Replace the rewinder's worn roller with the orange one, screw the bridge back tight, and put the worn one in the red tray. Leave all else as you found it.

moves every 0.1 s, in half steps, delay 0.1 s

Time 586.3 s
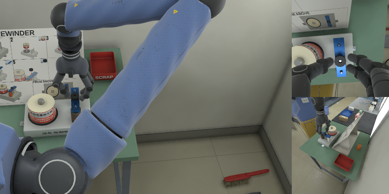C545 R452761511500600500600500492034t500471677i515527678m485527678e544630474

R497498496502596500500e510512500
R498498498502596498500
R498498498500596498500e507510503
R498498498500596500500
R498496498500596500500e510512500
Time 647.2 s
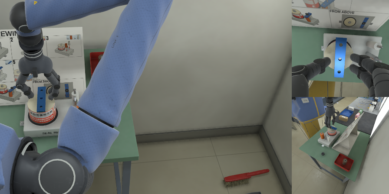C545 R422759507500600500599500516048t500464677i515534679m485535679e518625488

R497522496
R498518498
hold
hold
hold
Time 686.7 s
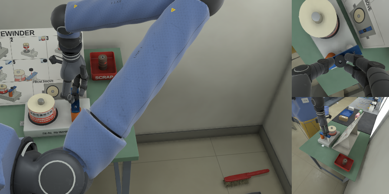C545 R452762511500600500538500592024t500474677i515519679m485520679e543628473

R498498498502522500500i500500499m500494500
R498498498502542500500t500503499i500496499m500498499
R497498496500568498500t500509497i500491498m500495497e503506504
R495498497500588498500t500513496i500489497m500492496
R496498499500596500500t500513496i500488496m500491496e507510503
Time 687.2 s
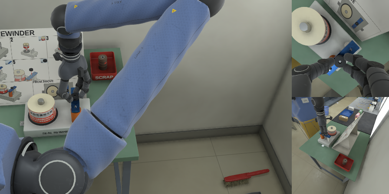C545 R452762511500600500571500571020t500475676i515518678m485517678e543629473

R498498498500596500500t500513495i500487495m500490496
R498498498500596500500t500513495
R498498498500596498500m500490496e507512503
R498496498502598498500
R498496498502598498500e509512503
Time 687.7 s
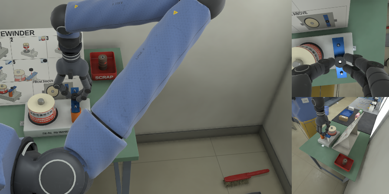C545 R452762511500600500599500490019t500475676i515517678m485517678e544631475

R498498498500598500500
R498498498500596500500e511512502
R498496498500596500500
R498496498500598498500e506510501
R498498500500598498500
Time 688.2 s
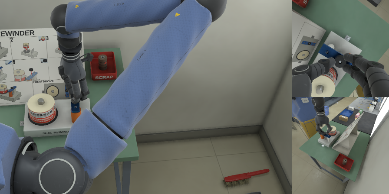C545 R452762511500600499553500415019t500476676i515517678m485517678e546634475

R498498498502596498500e509512503
R498496498502596500500
R498496498500598500500e510512500
R498498500500598500500
R498498498500596498500e508510501
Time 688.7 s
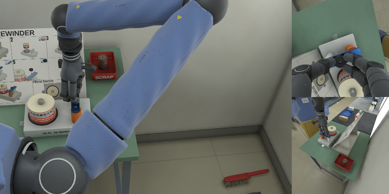C545 R452763511500600499466499406019t500476676i515517678m485517678e547637476

R498496498500596498500
R498496498500598498500e507512503
R500498498502598500500
R500498498502596500500e510510498
R500496498500596500500
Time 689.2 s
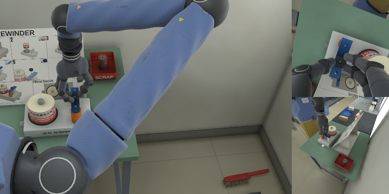C545 R452763511499600500405499468019t500476676i515517678m485517678e548639477

R498496498500598498500
R498498498500598498500e507512503
R498498498500598500500
R500496498502596500500e510508496
R500496498500596498500
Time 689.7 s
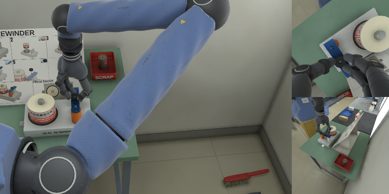C545 R452763511499600500416499554019t500476676i515517678m485517678e550642477

R498496498500598498500e505508503
R498498498500588500500
R498496498502552500500
R498496498500518500500
Rt500511497i500490497m500492497
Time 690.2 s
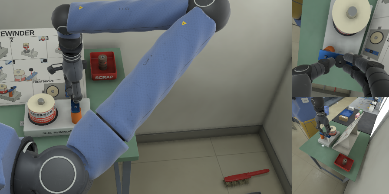C545 R452763511499600501469499595019t500476676i515517678m485517678e550643478

Rt500510497i500491497m500493497
Rt500506498i500494498m500495498
Rt500502499i500498499m500499499
R497494496t500499500i500501500m500501500
R497490496500498498500t500498500i500502500m500502500
R498490498500488498500t500497500i500503500m500503500
R498492498500456500500t500496500i500504500m500505500e505492491
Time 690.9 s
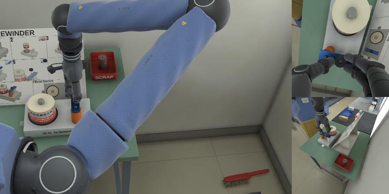C545 R452762511500600500469500595023t500474676i515520679m485519678e550643478

R500496498500422502500i500508500m500508500e504494489
R500496498500406500500t500499500
R498498498500402500500t500501500e502498498
R496498499500402500500
R496498499500402500500e500496498
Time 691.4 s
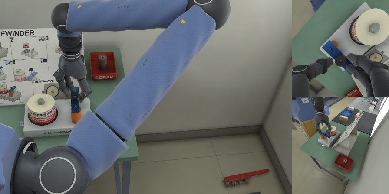C545 R452761511499600500416500555034t500471676i515527678m485527678e549641477

R498498498500402500500
R500496498500402500500e501494494
R500496498500402500500
R498496498500404500500e499494496
R496498499500404500500
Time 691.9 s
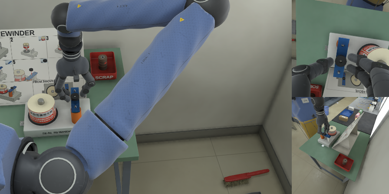C545 R452761511500600500405500467034t500471676i515528678m485527678e548639476

R496498499500402500500e497492496
R498498498500402500500
R498498498500402500500e499492496
R498498498500402500500
R498496498500404500500e499494496
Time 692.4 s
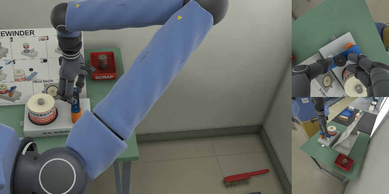C545 R452761511500600500467500406034t500471676i515528678m485527678e547636476

R498498498500404500500
R498498498500402500500e499492496
R497498496498402500500
R498496498498404500500e499492496
R498498498500404502500
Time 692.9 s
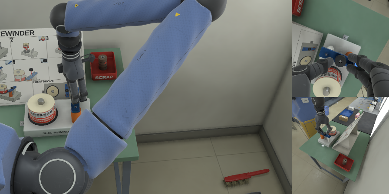C545 R452761511501600499554499416034t500471676i515528678m485527678e545634475

R498498498500402502500e501494494
R500498498500402500500
R498498498500402500500e499492494
R498498498500402500500
R498498498500404500500e501496496
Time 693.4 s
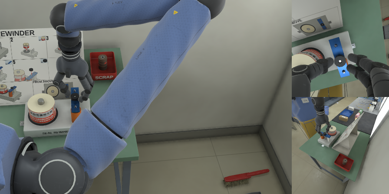C545 R452762511501600500600499490034t500471676i515528678m485527678e544631474

R498498498500404502500
R498500498500402502500e501494494
R498500498500402500500
R498498498500404500500
R498498498500418500500e501498496
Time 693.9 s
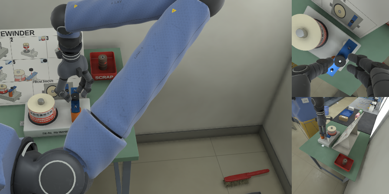C545 R452762511500600500569500572034t500471676i515528678m485527678e543629473

R498498498500454500500
hold
hold
hold
Rt500504500i500494499m500495500
R500500498
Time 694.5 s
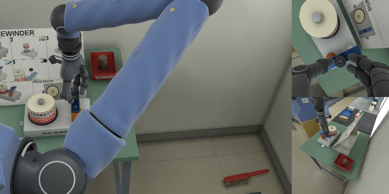C545 R452762511500600500537500593034t500471676i515528678m485527678e542628473

R500502498500502500500t500504500i500494500
Rt500499500i500495500m500495500
R498500498500502500500i500496500m500495500
Ri500495500m500495500
Ri500495500m500495500
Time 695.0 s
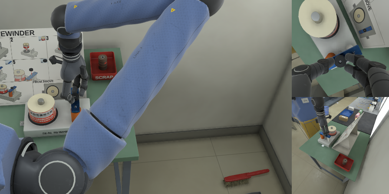C545 R452763511500600500538500592025t500473676i515520678m485520678e543628473

R498496498500504500500i500501500m500495500
R497498496500522500500t500504499i500497499m500497499
R497498496500544500500t500513496i500490496m500491496
R498498498500568498500t500520492i500484493m500485493e503506504
R498498498500586498500t500522491i500481492m500482492
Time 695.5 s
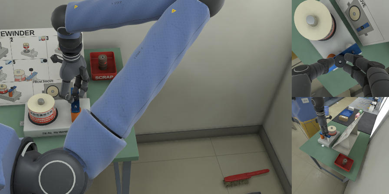C545 R452763511500600500553500585020t500475676i515518678m485517678e543629473

R496496499502594498500t500524490i500480492m500481492
R498496498502596500500t500525489i500479491m500480491e509510503
R498496498502596500500
R498496498500596500500
R498496498500596500500e506512501
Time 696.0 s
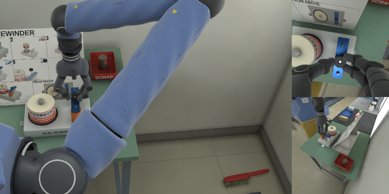C545 R452763511500600500599500516018t500476675i515517677m485516677e544631475

R498496498500596498500
R498496498500596498500
R498496500500596500500e510512500
R498496498502596500500
R498496498502596498500
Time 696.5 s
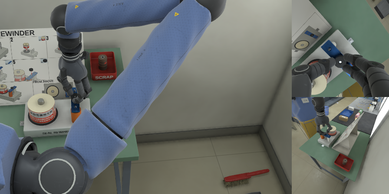C545 R452763511500600499575500434017t500476675i515517677m485516677e545634475

R498496500500596498500e509512503
R498496500500596500500
R500496498500596500500e510512498
R500496498500596498500
R498496498500596498500
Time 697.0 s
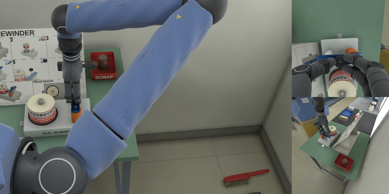C545 R452763511499600499495499400017t500476675i515517677m485516677e547636476

R498496498502596498500e510510500
R500496498502596500500
R500496498500596500500e508510499
R500496498500596498500
R500496498500596498500
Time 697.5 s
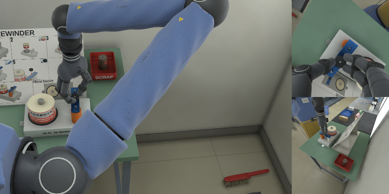C545 R452763511499600500420499441017t500476675i515517677m485516677e548639477

R498496498500596500500e510512498
R500496498500596500500
R500494498500598498500e506508499
R498496498500598498500
R498496498502598498500e506510501
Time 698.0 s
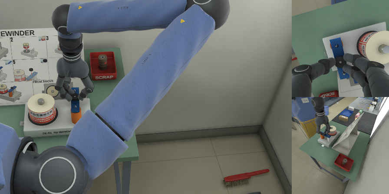C545 R452763511499600500403499525018t500476675i515517677m485517677e549641477

R498496500502582500500
R498496500500544500500
R500496502500516500500i500482492m500476490
hold
hold
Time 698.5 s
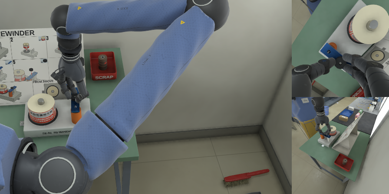C545 R451763511499600500429500571018t500476675i515514677m485519678e549643478

Rt500514495i500491496m500486495
Rt500501500i500499500m500498500
Rt500499500i500501500m500501500
Rt500498500i500502500m500502500
Rt500497499i500503499m500503499
Rt500493500i500510500m500509500
Rt500482500i500522499m500517500
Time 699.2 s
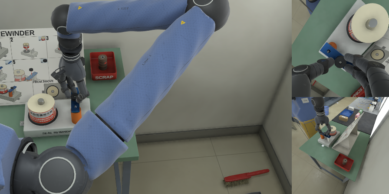C545 R452763511499600500430499572025t500473676i515519678m485522678e550643478

Rt500476501i500532499m500523500
Rt500479501i500525500m500526500
Rt500490501i500513501m500526500
Rt500498500m500524500
Rm500505500
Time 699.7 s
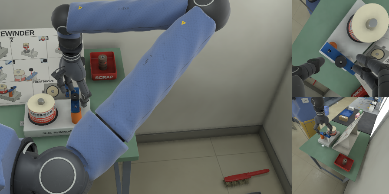C545 R452762511499600500430499572080t500447677i515550678m485548678e550642478

Rm500496501
Rm500494501
Rm500496500
hold
R498494498
